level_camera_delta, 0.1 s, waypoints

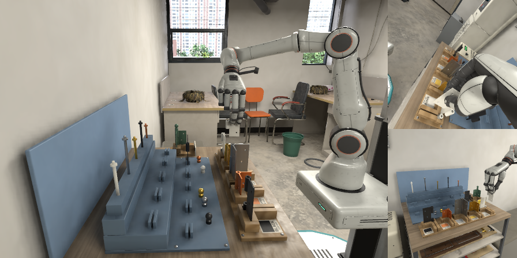R 172 230 913, -3 99 -10, -7 -10 -99, 0, tips 21 57 175, 33 75 178, 9 76 177, -15 60 80, -31 59 73. Base. Camera 359, 0 29 96, 100 0 0

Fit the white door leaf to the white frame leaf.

R503544506500488498501t503520492i498489495m499490495r500500500l501500500 B500500500
